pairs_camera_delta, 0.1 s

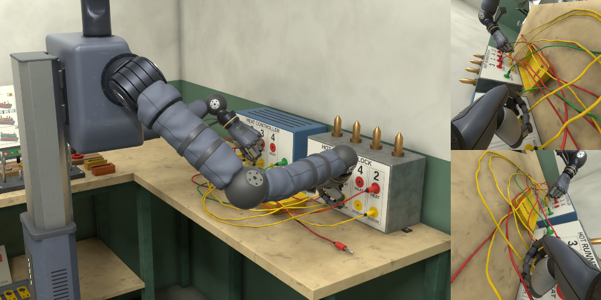R 306 159 1659, 39 80 46, -48 -26 84, 0, tips 17 39 107, 19 52 108, 6 46 61, -10 44 54, -22 43 49. L 90 37 1958, 34 78 53, -62 -24 75, 0, tips 18 -38 106, 19 -51 108, 6 -44 70, -10 -41 62, -21 -40 56. Base. Camera 1542, 0 -96 -29

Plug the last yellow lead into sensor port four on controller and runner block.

R: position x=+4 y=+9 z=-5 rotation rx=+0.0 ry=+0.2 rz=-0.1 thumb thumb_x=+3 thumb_y=+16 thumb_z=-10 index index_x=+3 index_y=-16 index_z=-11 middle middle_x=+0 middle_y=+0 middle_z=+0 ring ring_x=+0 ring_y=+0 ring_z=+1 little little_x=+1 little_y=-1 little_z=+1 | L: position x=+6 y=+28 z=+7 rotation rx=+0.1 ry=+1.4 rz=-0.1 thumb thumb_x=+1 thumb_y=-10 thumb_z=-5 index index_x=+2 index_y=+10 index_z=-7 middle middle_x=+0 middle_y=+0 middle_z=+0 ring ring_x=+0 ring_y=+0 ring_z=+0 little little_x=+0 little_y=+0 little_z=-1 | base forward=+0 left=+0 turn_left=+0.0
